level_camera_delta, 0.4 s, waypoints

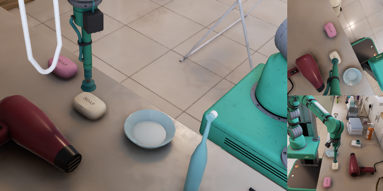R -81 538 612, 0 100 0, 86 0 52, 40. Camera 1425, 5 67 74, 100 -7 0

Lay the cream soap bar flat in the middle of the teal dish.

R501542501
